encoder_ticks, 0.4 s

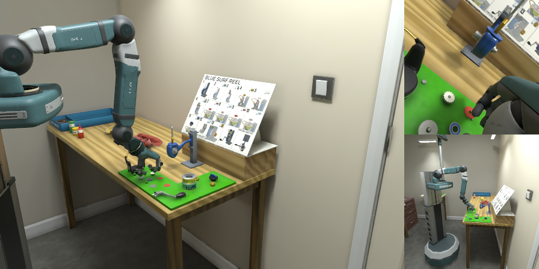R joints -28 72 117 -46 5, 427 218 839, -3 4 -100, 91 42 -1, 17, tips 17 24 106, 17 69 107, 6 44 74. Torso joints 852. Base. Camera 419 -990 1391, 17 94 -30, 98 -18 0
1725,2870,3382,1523,2102,17,17,24,106,17,69,107,6,44,74,852,0,0,2048

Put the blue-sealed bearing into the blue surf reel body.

1721,2886,3369,1516,2105,17,17,24,106,17,70,108,6,44,74,852,0,0,2048
